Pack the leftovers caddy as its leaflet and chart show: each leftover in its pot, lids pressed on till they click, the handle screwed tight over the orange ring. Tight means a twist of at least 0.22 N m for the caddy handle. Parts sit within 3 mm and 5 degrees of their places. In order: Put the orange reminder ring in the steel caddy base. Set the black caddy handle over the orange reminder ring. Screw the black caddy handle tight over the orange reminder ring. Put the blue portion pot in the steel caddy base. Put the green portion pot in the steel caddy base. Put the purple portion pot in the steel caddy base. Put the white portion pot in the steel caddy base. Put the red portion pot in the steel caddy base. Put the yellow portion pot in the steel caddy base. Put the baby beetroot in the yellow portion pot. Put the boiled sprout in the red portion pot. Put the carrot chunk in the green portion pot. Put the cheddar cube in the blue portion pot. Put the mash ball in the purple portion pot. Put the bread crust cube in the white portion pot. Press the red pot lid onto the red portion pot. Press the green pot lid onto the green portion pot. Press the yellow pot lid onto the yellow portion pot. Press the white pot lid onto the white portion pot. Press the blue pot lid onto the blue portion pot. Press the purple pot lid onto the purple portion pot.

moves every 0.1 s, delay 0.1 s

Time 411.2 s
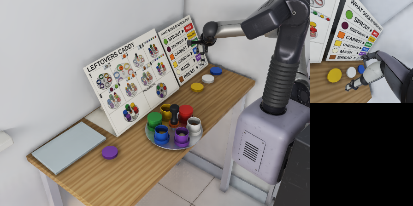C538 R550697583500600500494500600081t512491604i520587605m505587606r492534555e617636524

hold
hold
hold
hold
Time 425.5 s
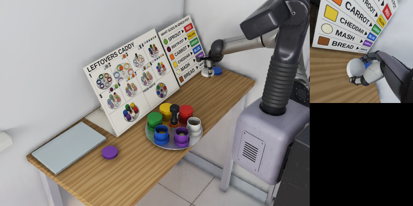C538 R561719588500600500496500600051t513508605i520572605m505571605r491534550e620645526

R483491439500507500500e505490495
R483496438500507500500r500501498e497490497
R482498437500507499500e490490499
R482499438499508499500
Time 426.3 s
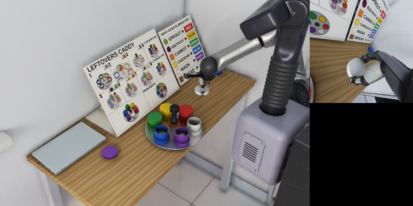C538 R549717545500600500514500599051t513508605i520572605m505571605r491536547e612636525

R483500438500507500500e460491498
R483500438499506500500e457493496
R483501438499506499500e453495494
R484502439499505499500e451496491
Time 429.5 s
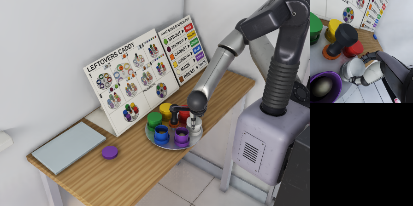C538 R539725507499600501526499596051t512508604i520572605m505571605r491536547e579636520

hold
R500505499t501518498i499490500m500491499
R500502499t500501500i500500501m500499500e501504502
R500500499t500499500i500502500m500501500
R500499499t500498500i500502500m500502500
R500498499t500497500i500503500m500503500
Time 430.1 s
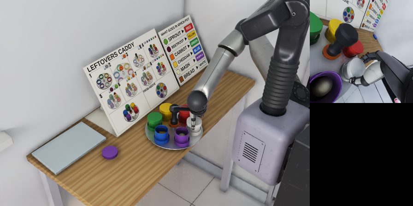C538 R539725507500600500526500596055t512506604i520574605m505572605r491536547e579636521

R500497499t500491499i500507500m500508500r500499502
R500491499t500485499i500514499m500516500r500499504
R501484502i500510499m500512500r500499504
R505476514500499500500t501494500i500504500m501506500r500499505
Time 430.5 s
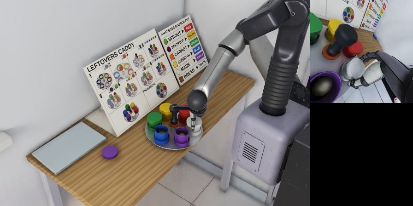C538 R539723507500600500526500596079t512494604i520586605m505585605r491535550e581635521

R510472529r500499504
R515478544500498500500r500499504e551494509
R518487553500497500500t500501500e554503510
R520495558500496499500e552509509
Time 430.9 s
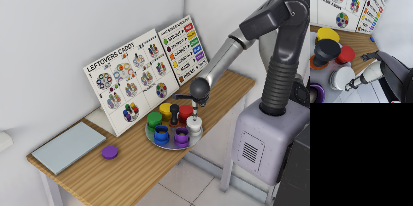C538 R543715518500600500525500597081t513491604i520587605m506587605r491534555e597632523

R520498560501496500500e549511506
R520499560501496500500e544512503
R520500559501496500500e541514502
R520499559501496500500
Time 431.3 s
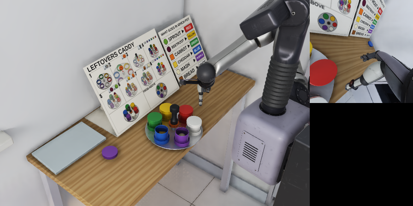C538 R550715539500600500520500598081t513492604i520587605m506587605r491533555e613636525

R520499559501495500500
R521499560501495500500
R521499560501495500500
R521499560501496500500e516513500
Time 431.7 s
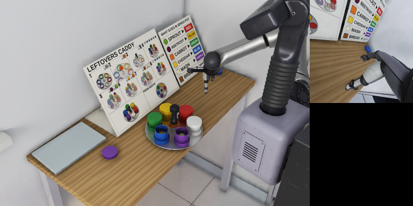C538 R556715558500600500515500599081t513492604i520587605m506587605r491533555e621639524

R520499559500496500500e510513501
R520499559500495500500
R520499560501495500500
R520499560501495500500
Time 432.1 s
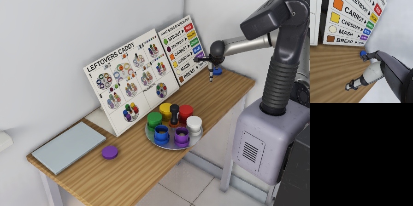C538 R563715579500600499510501600081t513492604i520587605m506587605r491533555e625644525

R520499560501496500500
R519500559501496500500
R519503558501497500500
R517514554501497500500
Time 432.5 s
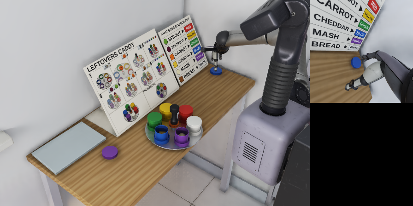C538 R571715601500600499504501600081t513492604i520587605m506587605r491533555e621646527

R515525546501497500500
R509534530
R504535515
R500527503
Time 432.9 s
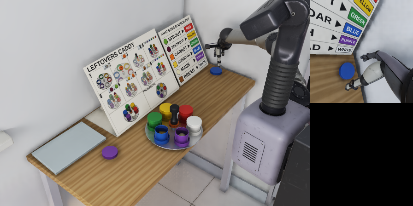C538 R577722618501600500500500600081t513492604i520587605m506587605r491533555e611655531

R499517499
hold
hold
R499500499
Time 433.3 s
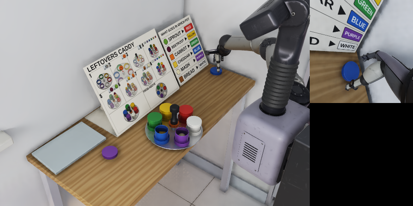C538 R577730619500600500500500600081t513492604i520587605m506587605r491533555e607660531

hold
hold
hold
R500507498t500507501i500497500m500495500
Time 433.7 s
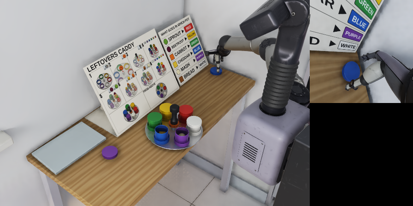C538 R576730619500600500500500600081t513492604i520587605m506587605r491533555e607660531

R499514498i500496500m500494500
R499517498i500496500
R499513498t500501500i500499500m500499500
Rt500509501i500496501m500495501r500500499
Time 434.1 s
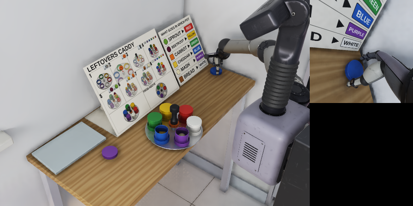C538 R576735619500600500500500600071t513499605i520582605m506582605r491533555e606663532

Rt500501500i500498500m500498500r501500500
Rt500509501i500495501m500495500r500500499
Rt500496499i500500499m500501499r500500501
R500499499m500501500
hold
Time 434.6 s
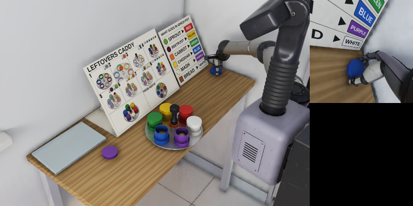C538 R576736619500600500500500600061t513504605i520578606m506578605r492533555e605663532

Ri500501500
Rt500504500i500495500m500495500
R500500499t500513500i500487500m500488500
Rm500488500
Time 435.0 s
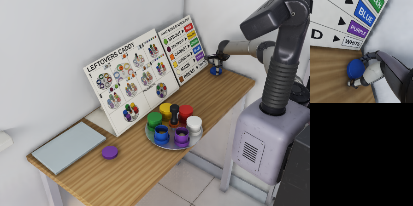C538 R576736619500600500500500600063t513501604i520577605m506577605r492533556e605663532

Rt500507500i500490500m500489500
Rt500512500i499496500m500496499r500500499
Rt501527497i499490500m499492498r500500497
R500498498t503538492i499486498m499487496
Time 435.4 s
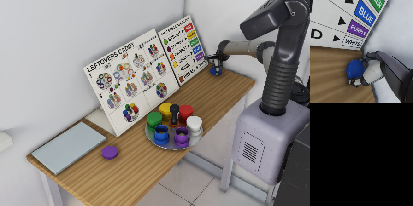C538 R576736619500600500500500600054t512505605i520571605m505571605r492533555e605663532

R500492498i499484498
R500482498t503535492i498481497m500482496r500500498e509493500
R500464499500498500500m500481496r500500498
R499449498500495500500r500500498
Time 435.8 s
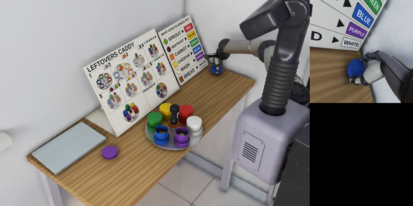C538 R576731619500600500500500600052t513508605i520572605m505572605r492534552e608661531

R498438495500491500500r500500498
R495435490500487500500
R491437482500485500500m500482496r500501498
R485444472500483500500
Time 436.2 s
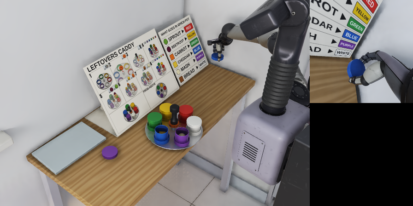C538 R575712617500600500489500599052t513507605i520571605m505572605r492534550e613653530

R478459460500482500500e533485488
R472476450500481500500r500501498e532493489
R468489443499480500500e530501490
R467496441499479500500e525502491
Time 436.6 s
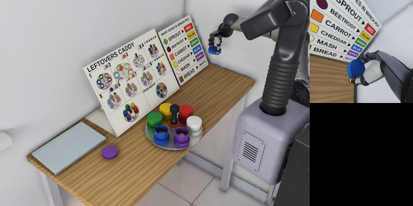C538 R566699601500600501465499594052t513507605i520571605m505572605r491535548e627647525

R466499440499478500500
R466500440499477500500
R466501440499477500500
R467500441499477500500
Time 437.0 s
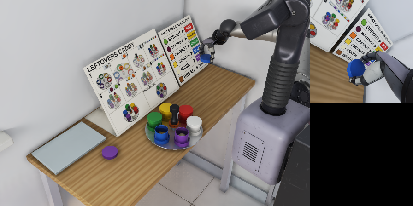C538 R555699580501600501441500581052t513507605i520571605m505572605r491535547e633647523

R467501441499477501500t501535492r500501500
R467500442499477501500
R467500442500477500500e496498501
R467499442500477500500
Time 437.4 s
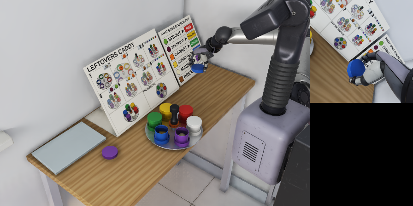C538 R545699563500600500423500564052t512507605i520571605m505572605r491536547e633647522

R467500441499477500500
R467500441499477500500
R467500441499477500500
R467500441500477500500
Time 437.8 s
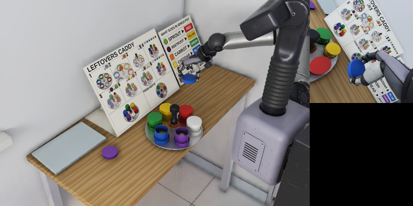C538 R532699540500600500407500537052t512507605i520571605m505572605r491536547e627642524

R467500441500478500500e472486504
R467500441499479500500e468488504
R467499441499480501500e464488503
R467500441499480501500e460487501
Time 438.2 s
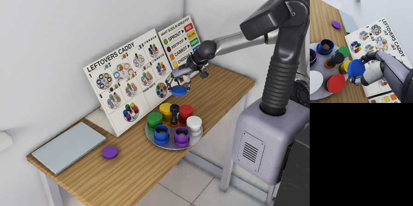C538 R520699520500600500401500512052t512507605i520571605m505572605r491536547e616637525

R467505441500481500500e456488499
R469512443500483500500e453492498
R474527453500484500500
R480541465499486501500
